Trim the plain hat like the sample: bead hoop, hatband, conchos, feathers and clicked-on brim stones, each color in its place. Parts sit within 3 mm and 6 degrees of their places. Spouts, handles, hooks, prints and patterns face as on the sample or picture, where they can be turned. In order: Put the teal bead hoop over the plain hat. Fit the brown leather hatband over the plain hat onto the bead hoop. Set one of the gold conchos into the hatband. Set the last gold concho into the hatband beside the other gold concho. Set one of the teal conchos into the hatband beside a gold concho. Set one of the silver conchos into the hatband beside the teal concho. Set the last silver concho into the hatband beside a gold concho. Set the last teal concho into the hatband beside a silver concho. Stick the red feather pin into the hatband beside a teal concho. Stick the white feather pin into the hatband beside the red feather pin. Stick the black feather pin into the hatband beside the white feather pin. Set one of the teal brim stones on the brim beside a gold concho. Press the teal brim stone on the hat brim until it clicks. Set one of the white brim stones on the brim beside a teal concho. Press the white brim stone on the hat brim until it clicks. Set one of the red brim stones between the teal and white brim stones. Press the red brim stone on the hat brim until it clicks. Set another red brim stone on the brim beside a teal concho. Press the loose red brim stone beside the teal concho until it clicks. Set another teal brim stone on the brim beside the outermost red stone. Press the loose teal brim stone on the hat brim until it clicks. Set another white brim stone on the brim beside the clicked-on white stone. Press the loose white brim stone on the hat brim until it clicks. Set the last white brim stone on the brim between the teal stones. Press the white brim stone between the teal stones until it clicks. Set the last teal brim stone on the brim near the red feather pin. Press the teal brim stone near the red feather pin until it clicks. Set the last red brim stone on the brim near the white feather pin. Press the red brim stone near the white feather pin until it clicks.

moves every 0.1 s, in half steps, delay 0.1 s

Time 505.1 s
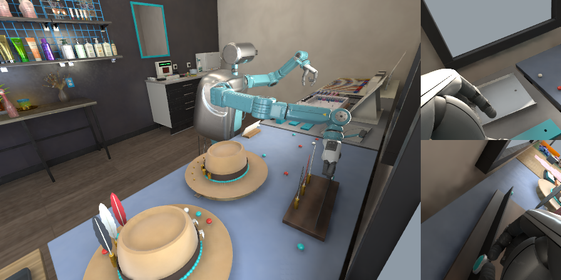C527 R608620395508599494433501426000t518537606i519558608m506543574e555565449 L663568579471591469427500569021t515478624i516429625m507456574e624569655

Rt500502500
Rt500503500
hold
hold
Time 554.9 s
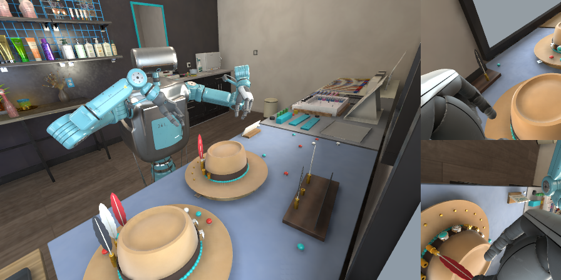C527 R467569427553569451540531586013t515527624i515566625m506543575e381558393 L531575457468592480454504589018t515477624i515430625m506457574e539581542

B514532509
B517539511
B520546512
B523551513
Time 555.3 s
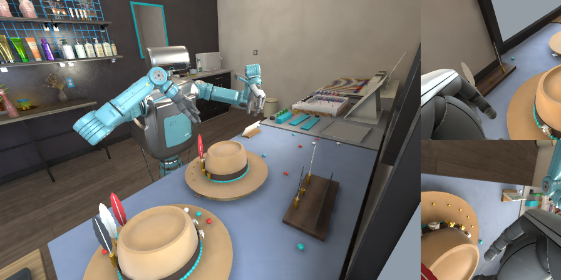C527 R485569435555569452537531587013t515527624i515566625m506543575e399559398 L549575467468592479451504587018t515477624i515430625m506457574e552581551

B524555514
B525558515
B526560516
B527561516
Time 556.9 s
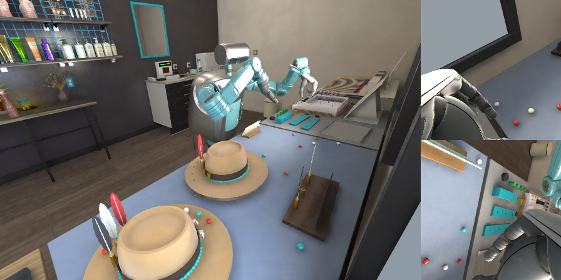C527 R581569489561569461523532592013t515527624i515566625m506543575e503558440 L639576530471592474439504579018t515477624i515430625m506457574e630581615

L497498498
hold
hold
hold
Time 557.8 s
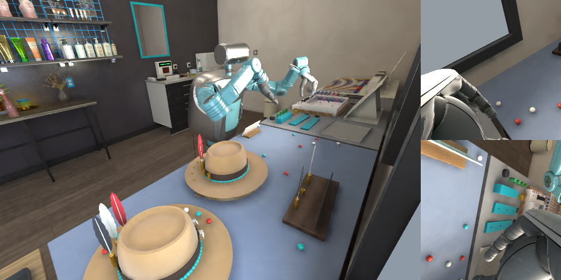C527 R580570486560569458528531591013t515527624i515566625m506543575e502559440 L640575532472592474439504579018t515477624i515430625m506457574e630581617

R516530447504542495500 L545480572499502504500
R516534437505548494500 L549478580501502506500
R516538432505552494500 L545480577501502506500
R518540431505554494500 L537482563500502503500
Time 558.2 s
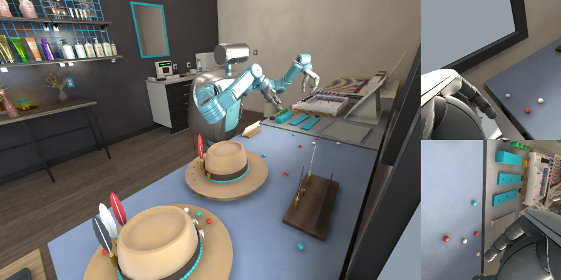C527 R583576475548569445554526580013t515527624i515566625m506543575e498562439 L649571547468591474440502580018t515477624i515430625m506457574e630579626

R519540429503556492500 L528486546
R520538427502556491500 L520492530502500501500
R519540429502554491500 L509496514
R519540429500554490500
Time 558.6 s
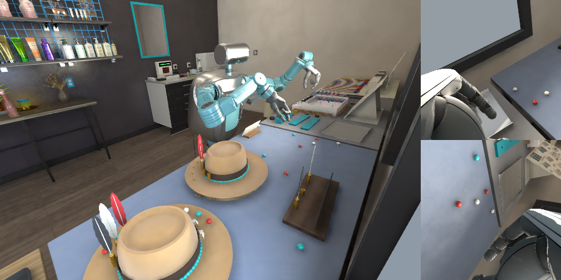C527 R586585459526569432583521552013t515527624i515566625m506543575e499566440 L655568557466591475440500580018t515477624i515430625m506457574e630576631

R520538427499554492500 L501500498500500500500
R520540427499554492500e532516507
R520540427497554490500e534516508
R520538427496554492500e540518510
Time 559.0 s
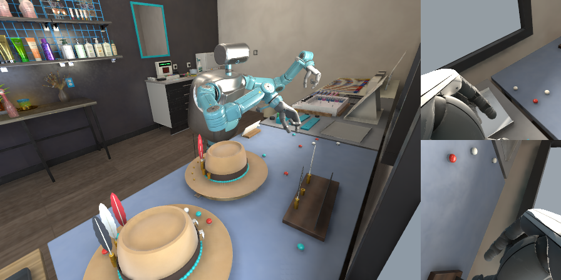C527 R589593443501568427598515516013t515527624i515566625m506543575e503571441 L656568558466591475440500580018t515477624i515430625m506457574e630576631

R520538427496554492500
R521540426496554492500
R521540423495556494500
R520540425495554494500
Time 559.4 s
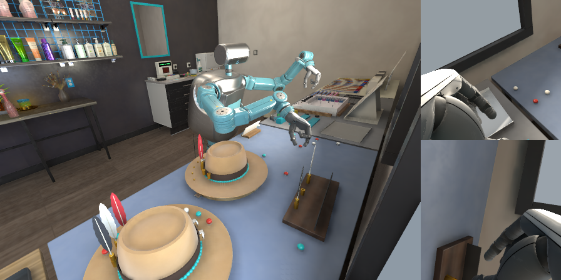C527 R592602427476567430597508475013t515527624i515566625m506543575e512575443 L656568558466591475440500580018t515477624i515430625m506457574e630576631

R520538427492552494500
R519536429494550495500
R516532439494544495500
R515526451494536498500
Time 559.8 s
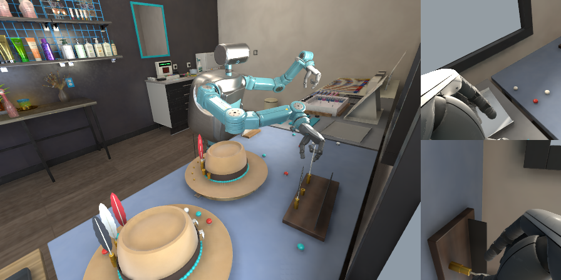C527 R595610412453566441580503440013t515527624i515566625m506543575e526579450 L655568558466591475440500580018t515477624i515430625m506457574e630576631

R511518466496524499500
R507510478497516498500
R503504490
hold
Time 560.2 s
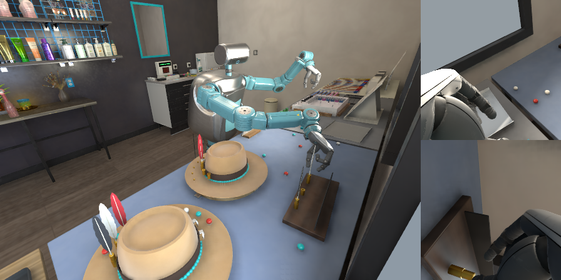C527 R596614404442565450565499424013t515527624i515567625m506543575e536579456 L656568558466591475440500580018t515477624i515430625m506457574e630576631

hold
hold
R493508492502500501500
R484516485
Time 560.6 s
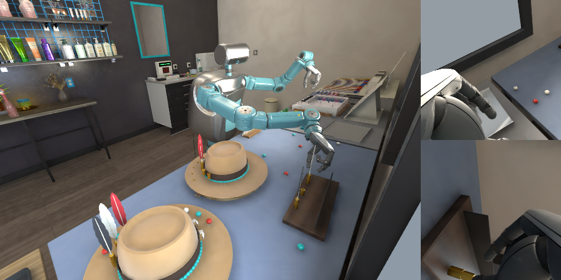C527 R597614404442565450565499424013t515527624i515566625m506543575e537579457 L655568558466591475440500580018t515477624i515430625m506457574e630576631

R479520481500502503500
R479520481
R482520484
R484516488
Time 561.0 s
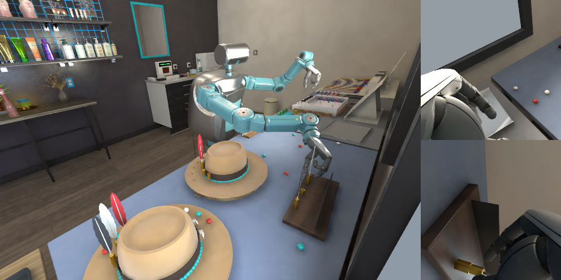C527 R592618400441564451564500423013t515527624i515566625m506543575e534581455 L656568558466591475440500580018t515477624i515430625m506457574e630576631

R490508493
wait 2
Rt500503500i500498500
Rt500506500i500496500
Ri500496500
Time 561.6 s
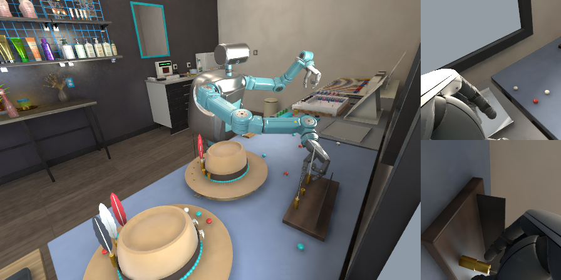C527 R591620399441564451564500423012t515528624i515566625m506543575e532582454 L655568558466591475440500580018t515477624i515430625m506457574e630576631

Rt500505500i500496500
Rt500504500i500495500
Rt500504500i500495500
Rt500505500i500495500
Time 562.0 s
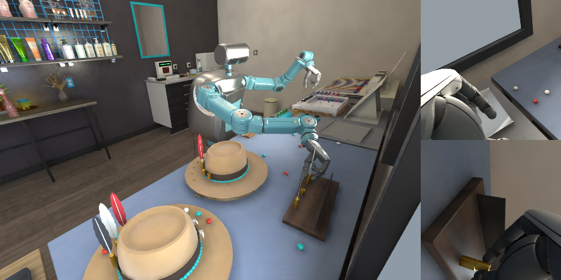C527 R591620399441564451564500423003t515534624i516561625m506543574e532582454 L655568558466591475440500580018t515477624i515430625m506457574e630576631

Rt500501500i500499500
Rt501505498i501495498m500500499
Rt501510496i502490496m500500497
Rt501513495i502488495 L498500499
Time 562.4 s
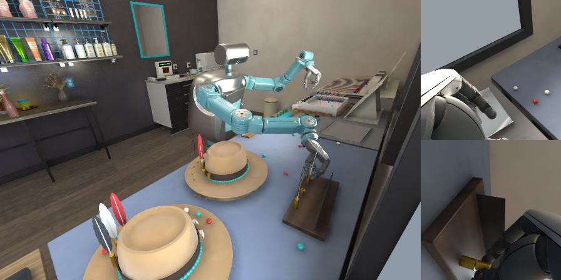C527 R591620399441564451564500423001t515535625i516558626m506543574e532582454 L655568558466591475440500580018t515477624i515430625m506457574e630576631

R500490500m500500497e500488497 L490502490500504500500
R500478500m500500497 L477506477500508497500
R502468501m500500497 L462512461499512494500
R500466503500498500500m500500497 L448518446500516493500
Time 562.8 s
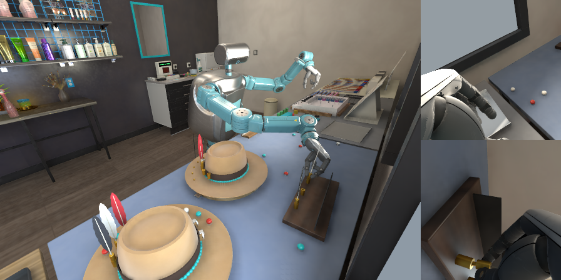C527 R591618399441564451564500423000t515537624i516557625m506544571e532580454 L653568555466591476443501582018t515477624i515430625m506457574e630577630

R498462513500488500500 L435522430499522492500
R491460526500474500500m500500497 L422524418497526490500
R486460542501460498500 L415524413497526490500
R481462551502450501500m500500497 L414526412497526490500
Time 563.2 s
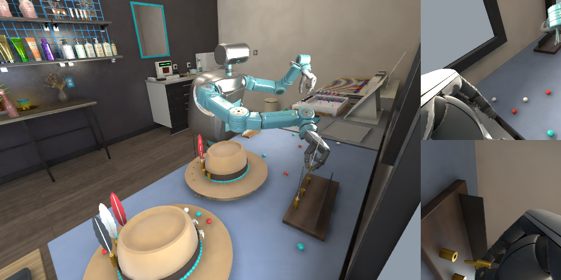C527 R590610401446564445571500430000t515537624i516557625m506544567e526578450 L640573542469593480456504590018t515477624i515430625m506457574e630581622

R479462557502444501500 L414526412496526489500
R480462560500442500500m500500497e410482469 L412526411496528489500
R478462561500442500500e413476476 L412526411494528491500
R478462559502442501500 L415526410494526491500
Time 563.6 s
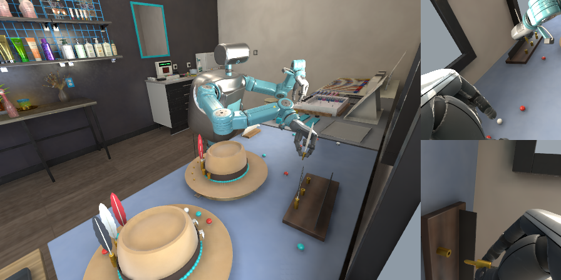C527 R587602412472564429593500463000t515537624i516558625m506544564e508575442 L621579523472595484475509596018t515477624i515430625m506457574e629584607

R479460557502442501500 L418526413493526490500
R479462557500440500500 L420526417492524491500
R480460555500440500500 L429522428493520492500
R480460555502442501500 L442518441495518494500
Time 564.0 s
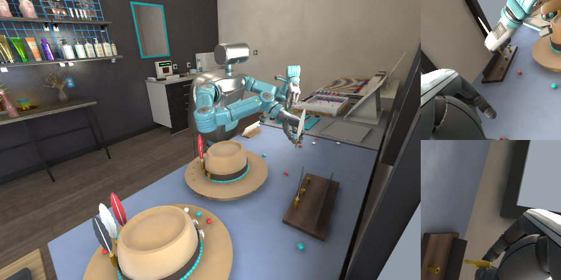C527 R584593425504564423600500505000t515537624i516558625m506544563e490571440 L603584504476596484495515599018t515477624i515430625m506457574e625587591

R482460554503442500500 L459512459495514496500
R482460554501440498500 L475508473497508498500
R480460553500440500500 L487504488
R482460549500442500500
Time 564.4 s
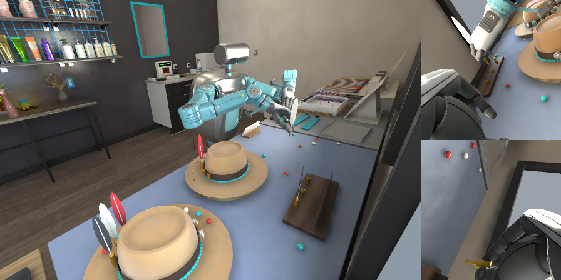C527 R581585437535564432589501546000t515537624i516558625m506544563e475566441 L594587495478596484506517598018t515477624i515430625m506457574e621587583

R484464543503448500500
R488468536503458500500
R492478524501470498500
R495486516500480500500
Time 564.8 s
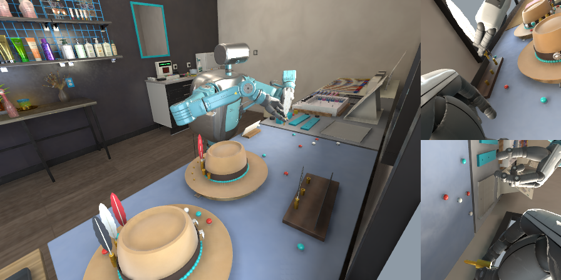C527 R578578447558564449566501575000t515537624i516558625m506544563e468563442 L593587494478596484506518598018t515477624i515430625m506457574e620588582

R498494509500488500500
hold
hold
hold
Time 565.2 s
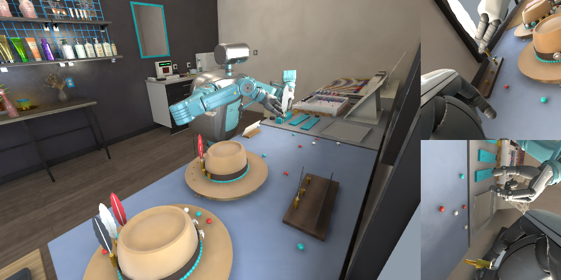C527 R578576450563564455558501582000t515537624i516558625m506544563e468563443 L593587494478596484506518598018t515477624i515430625m506457574e620588582

B499498500
B498492500
B496484500
B493476500
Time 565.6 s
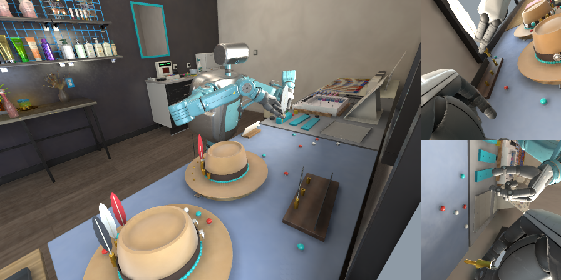C527 R576576448563564455558501582000t515537624i516558625m506544563e467563442 L592587493478596484506518598018t515477624i515430625m506457574e619588581

B491468499
L498500499 B489461499
Rt502511496m500501500 B487455500
B486449500
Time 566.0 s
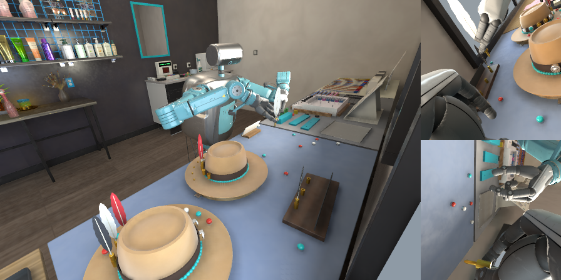C527 R564576438562564455558501582000t515537624i516558625m506544563e456563432 L580587482478596484506518598018t515477624i515430625m506457574e609588572

B484445499
B483441499
B483438499
B482436500
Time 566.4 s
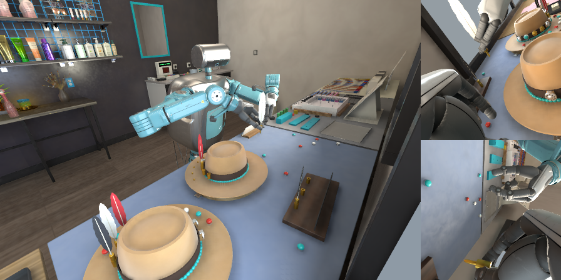C527 R543576420562564455558501581000t516537624i516558625m506545563e436563416 L559587465478596484506518598018t515477624i515430625m506457574e589588555

B482435500
B482435499
B482436499
B482438499
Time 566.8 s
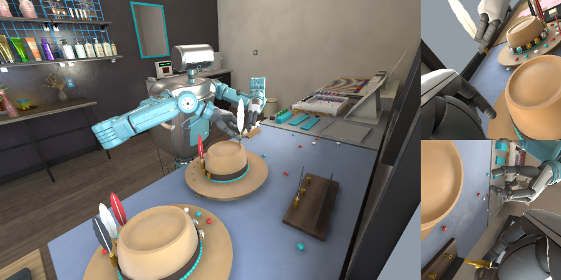C527 R520576400562564455558500581000t516537624i516558625m506545563e413563396 L536587444478596484506518598018t515477624i515430625m506457574e566588535

B483441499
B485446500
B486451500
B488457499
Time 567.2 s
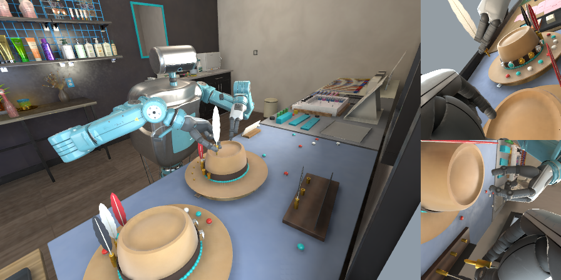C527 R499576383562564455558500581000t516537624i516558625m506545563e392563378 L515587427478596484506518598018t515477624i515430625m506457574e545588517

B490463499
B492470500
B494478500
B496486500
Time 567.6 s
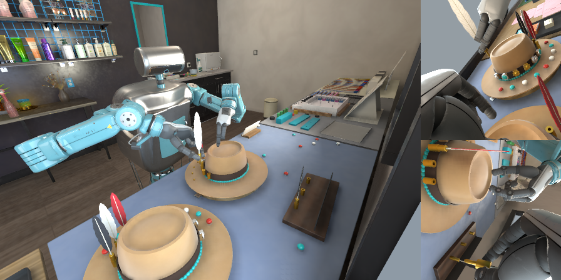C527 R487576372562564455558500581000t516537624i516558625m506545563e378563367 L503587416478596484507518598018t515477624i515430625m506457574e532588505

B498494500
hold
hold
R500506507500492500500
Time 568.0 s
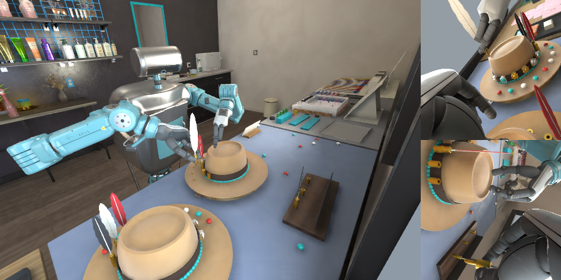C527 R485576371562564455558500581000t516537624i516558625m506545563e375563364 L501587415478596484507518598018t515477624i515430625m506457574e529588503

R495512514500484500500
R493520525500472500500
R492528534500462500500
R490536543500452500500
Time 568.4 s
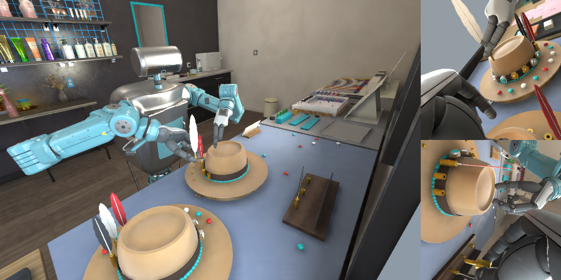C527 R484579375568564465545501589000t516537624i516558625m506545563e374564365 L501587415478596484507518598018t515477624i515430625m506457574e529588503

R489540547500446500500
R491544551500442500500
R491544551500442500500
R490544553500442500500
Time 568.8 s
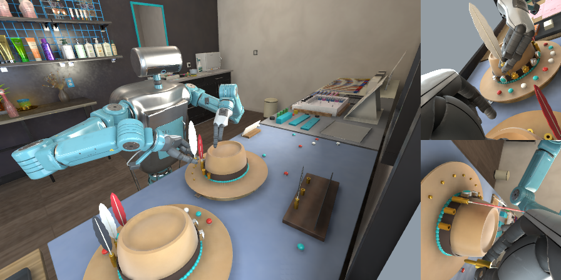C527 R482588386577564494507501600000t516537624i516558625m506545563e376567364 L501587415478596484507518598018t515477624i515430625m506457574e529588503

R490544553500440500500
R493544552500440500500e559526492
R497542550500444500500e562524494
R504538548499452502500
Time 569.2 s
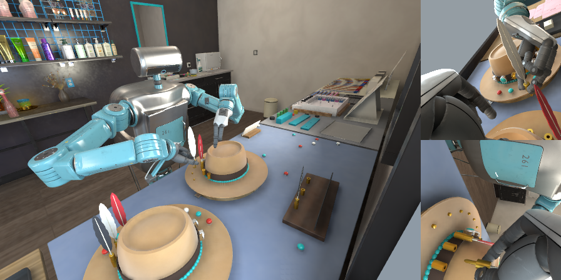C527 R481597399572564527464500593000t516537624i516558625m506545563e386573362 L501587415478596484507518598018t515477624i515430625m506457574e529588503

R510534546499462502500
R518524536500478500500
R522514524500490500500
R515506514
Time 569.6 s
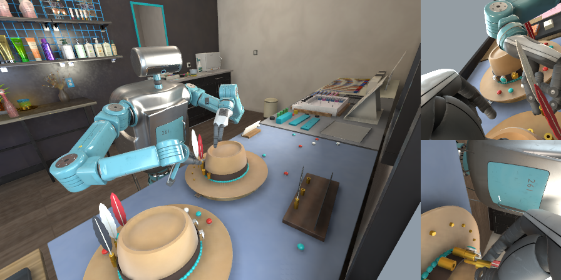C527 R483603408564564543443500582000t516537624i516558625m506545563e399578362 L501587415478596484507518598018t515477624i515430625m506457574e529587503

hold
hold
R500500497
R501502498
R507506500502500504500
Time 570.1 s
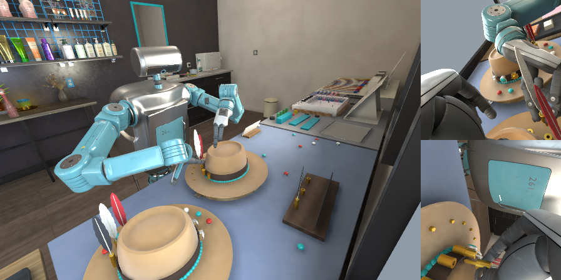C527 R484604409563564544443500582000t516537624i516558625m506545563e401579362 L501587415478596484507518598018t515477624i515430625m506457574e529587503

R512510504505498506500
R515514504507498508500
R512516504505498506500
R506514502
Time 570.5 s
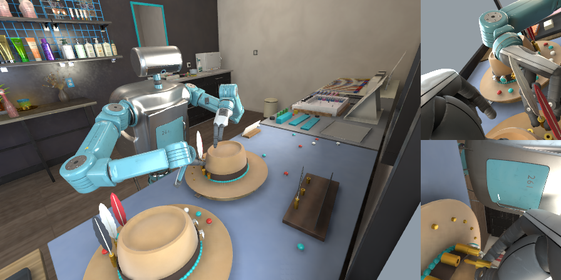C527 R486606410560565546442496581000t516537624i516558625m506545563e405580363 L501587415478596484507518598018t515477624i515430625m506457574e529587503

R503512500
R501512498
R500512500
R500508500
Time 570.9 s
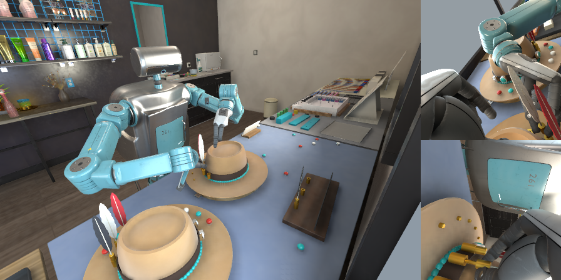C527 R487609410559565547442494581000t516537624i516558625m506545563e406582364 L501587415478596484507518598018t515477624i515430625m506457574e529587503

hold
hold
hold
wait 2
R498500499
